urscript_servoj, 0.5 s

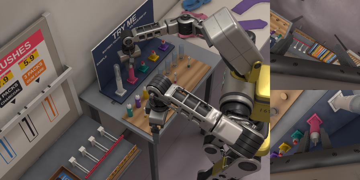R joints 84 25 -88 54 86 -86 79, 588 -205 124, 1 1 -100, 77 64 1, 27. L joints 11 138 16 100 143 -103 19, 292 341 476, 0 0 -100, 0 100 0, 110. Torso joints 425. Base. Camera 114 1000 1514, 23 -59 -77, -96 -27 -8
servoj([1.4657, 0.4375, -1.5275, 0.9486, 1.5010, -1.5039, 1.3834]) # right
rq_move(193) # right
servoj([0.1910, 2.4057, 0.2747, 1.7406, 2.4997, -1.8048, 0.3270]) # left
rq_move(0) # left
set_torso([0.425])
set_base([0.000, 0.000, 0.0000])

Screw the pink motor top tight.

servoj([1.4769, 0.4333, -1.5527, 0.9401, 1.5215, -1.4966, 1.0957]) # right
rq_move(158) # right
servoj([0.1912, 2.4056, 0.2744, 1.7418, 2.4995, -1.8042, 0.3275]) # left
set_base([0.000, 0.000, 0.0002])
